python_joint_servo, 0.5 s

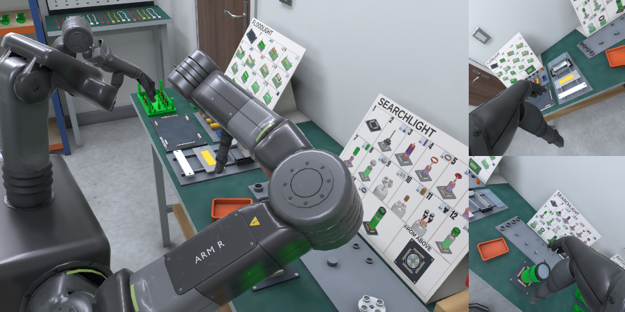R joints 130 18 -82 107 -95 98 -92, 437 10 1065, 0 0 -100, 100 0 0, 96, tips 15 -12 123, 21 106 124, 4 106 125, -13 107 122, -28 104 102. L joints 13 77 44 113 85 -103 14, 373 474 1020, -1 -2 -100, -100 3 1, 96, tips 15 12 123, 21 -106 124, 4 -106 125, -13 -107 122, -28 -104 102. Torso joints 179. Base. Camera 33 -611 1533, 44 72 -53, 85 -52 0
right.servo_j([2.261, 0.317, -1.423, 1.867, -1.651, 1.709, -1.605])
right.gripper.move(0.096)
right.move_thumb(0.015, -0.012, 0.123)
right.move_index(0.021, 0.106, 0.124)
right.move_middle(0.004, 0.106, 0.125)
right.move_ring(-0.013, 0.107, 0.122)
right.move_little(-0.028, 0.104, 0.102)
left.servo_j([0.226, 1.341, 0.763, 1.975, 1.485, -1.792, 0.239])
left.gripper.move(0.096)
left.move_thumb(0.015, 0.012, 0.123)
left.move_index(0.021, -0.106, 0.124)
left.move_middle(0.004, -0.106, 0.125)
left.move_ring(-0.013, -0.107, 0.122)
left.move_little(-0.028, -0.104, 0.102)
torso.move(0.179)
base.move(0.000, 0.000, 0.000)

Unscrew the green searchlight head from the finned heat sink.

left.servo_j([0.458, 1.304, 0.499, 1.944, 1.550, -1.747, 0.171])
